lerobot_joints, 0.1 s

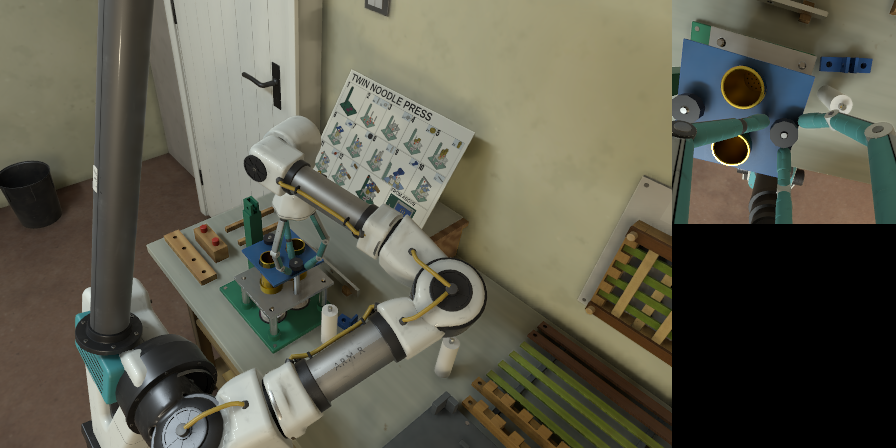R joints 125 18 -72 119 117 -102 -148, 453 62 197, 0 0 -100, -27 -96 0, 35, tips 0 -24 199, 21 12 199, -20 12 200. Torso joints 152. Base. Camera 21 -544 929, 51 57 -64, 77 -64 4
{"j1.pos": 124.8, "j2.pos": 18.3, "j3.pos": -71.8, "j4.pos": 119.2, "j5.pos": 117.5, "j6.pos": -101.5, "j7.pos": -147.8, "grip.pos": 20, "thumb_x.pos": 0.0, "thumb_y.pos": -24.1, "thumb_z.pos": 199.1, "index_x.pos": 20.7, "index_y.pos": 11.8, "index_z.pos": 199.4, "middle_x.pos": -20.4, "middle_y.pos": 11.8, "middle_z.pos": 199.6, "t1.pos": 151.9, "forward.pos": 0.0, "left.pos": 0.0, "turn_left.pos": 0.0}

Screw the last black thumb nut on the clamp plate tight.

{"j1.pos": 122.6, "j2.pos": 17.8, "j3.pos": -69.6, "j4.pos": 119.1, "j5.pos": 116.5, "j6.pos": -103.6, "j7.pos": -164.4, "grip.pos": 20, "thumb_x.pos": 0.0, "thumb_y.pos": -24.1, "thumb_z.pos": 199.1, "index_x.pos": 20.7, "index_y.pos": 11.9, "index_z.pos": 199.4, "middle_x.pos": -20.3, "middle_y.pos": 12.6, "middle_z.pos": 199.4, "t1.pos": 152.2, "forward.pos": -0.2, "left.pos": 0.0, "turn_left.pos": 0.0}
